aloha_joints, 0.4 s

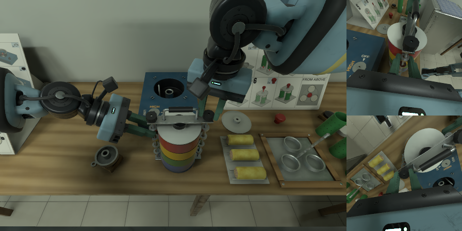R joints 125 28 -85 109 -79 96 -77, 434 -87 1035, 0 -1 -100, 36 93 -1, 26. L joints -53 129 62 119 -37 23 -66, 430 61 972, 1 -86 -51, -100 -1 -1, 21. Torso joints 419. Base. Head 0 50. Camera 184 0 1322, 64 0 -77, 0 -100 0
[-0.931, 2.252, 1.089, 2.085, -0.642, 0.396, -1.157, 0.19, 2.175, 0.494, -1.484, 1.910, -1.381, 1.683, -1.336, 0.23, 0.419, 0.000, 0.000, 0.000, 0.001, 0.874]

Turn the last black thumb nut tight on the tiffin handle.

[-0.928, 2.252, 1.088, 2.086, -0.643, 0.395, -1.156, 0.00, 2.243, 0.493, -1.561, 1.911, -1.346, 1.623, -0.385, 0.00, 0.419, 0.000, 0.000, 0.000, 0.002, 0.874]
